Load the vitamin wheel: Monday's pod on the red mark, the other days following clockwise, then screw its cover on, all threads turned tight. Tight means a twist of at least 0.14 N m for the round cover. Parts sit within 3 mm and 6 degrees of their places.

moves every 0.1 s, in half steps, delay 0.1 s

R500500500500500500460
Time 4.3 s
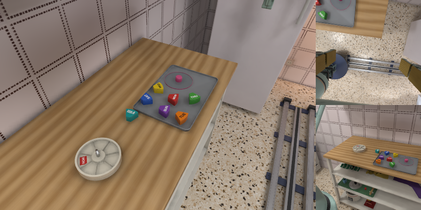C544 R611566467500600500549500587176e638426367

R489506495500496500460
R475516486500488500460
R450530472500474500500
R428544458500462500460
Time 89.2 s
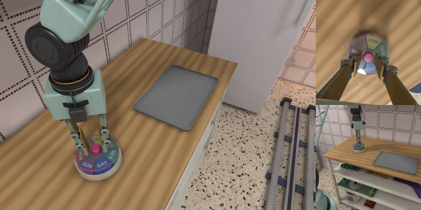C544 R455631345500600500594500535041e537464323

R500500500500424500500
R500498500500422500500
R500500500500422500500
R500500500500422500500
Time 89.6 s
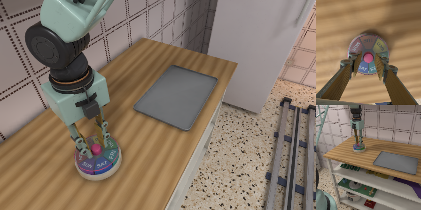C544 R455631345500600500559500581041e537464323

R500500500500422500500
R500500500500424500500
R500500500500422500500
R500500500500422500500
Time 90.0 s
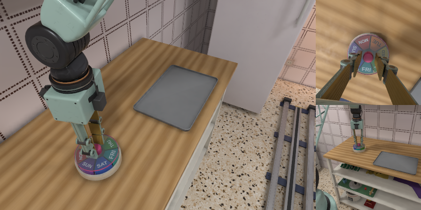C544 R455631345500600500505500600041e537464323

R500500500500422500500
R500500500500424500500
R500500500500422500500
R500500500500422500500
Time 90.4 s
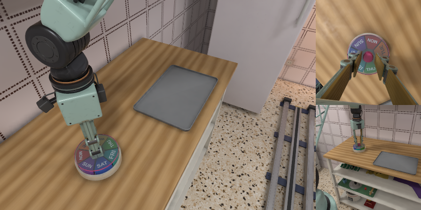C544 R455631345500600500449500586041e537464323

R500500500500422500500
R500500500500422500500
R500500500500422500500
R500500500500424500500
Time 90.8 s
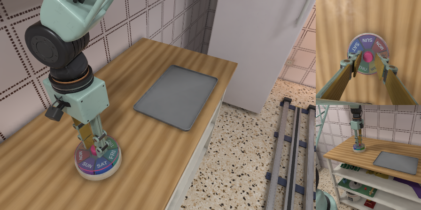C544 R455631345500600500410500543041e537464323

R500500500500436500500
R500500500500452500460
R502500499500476500500
R500500500500492500500
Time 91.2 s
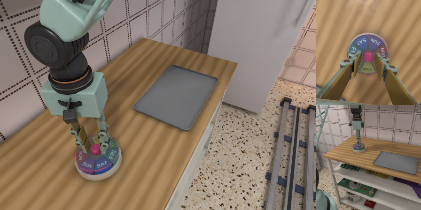C544 R455630345500600500400500502040e537465323

R500500500
hold
hold
hold
hold
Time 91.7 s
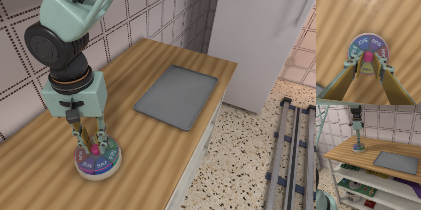C544 R455631345500600500400500500029e537465323

R500500500501520502500
R500500500501540502500
R500500500500558500500
R498500501500570500500
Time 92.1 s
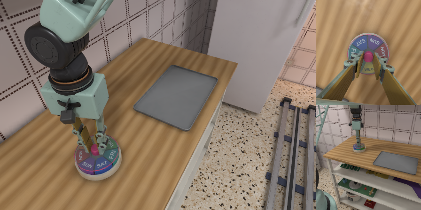C544 R455631345500600500404500527029e537464323

R500502500500576500500
R500502500500578500500
R500502500500578500500
R500502500500576500500
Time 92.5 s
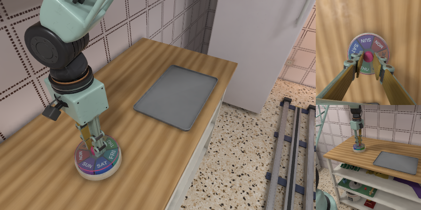C544 R455631345500600500434500575029e537464323

R500502500500576500500
R500502500500578500500
R500502500500578500500
R500502500500578500500
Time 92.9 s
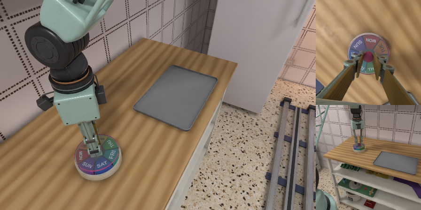C544 R455631345500600500486500599029e537465323

R500502500500578500500
R500502500500578500500
R500502500500578500500
R500502500500576500500
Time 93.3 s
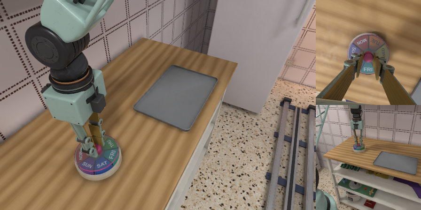C544 R455631345500600500543500590029e537464323

R500502500500576500500
R500502500500578500500
R500502500500578500500
R500502500500578500500
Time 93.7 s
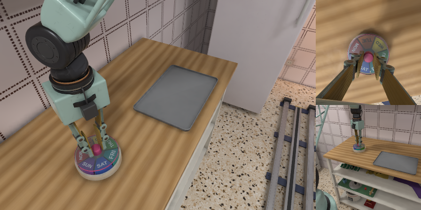C544 R455631345500600500586500551029e537464323

R498502501500578500500
R498502501500578500500
R498502501500576500500
R500502500500576500500
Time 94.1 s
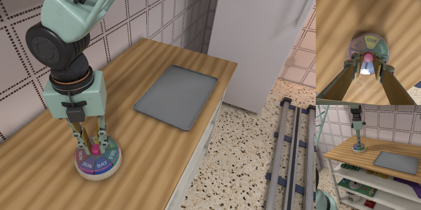C544 R455631345500600500600500496029e537464323

R500502500500578500500
R498502501500578500500
R498502501500578500500
R498502501500578500500
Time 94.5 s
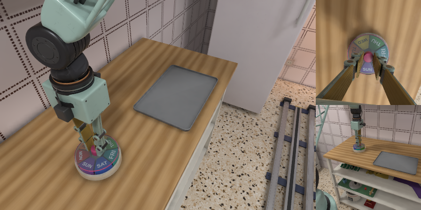C544 R455631345500600500581500441029e537464323

R498502501500578500500
R498502501500576500500
R498502501500576500500
R498502501500576500500
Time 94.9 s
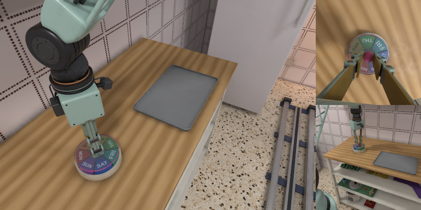C544 R455631345500600500535500406029e537464323

R498502501500564500500
R498502501500548500500
R498502501500526500500
hold
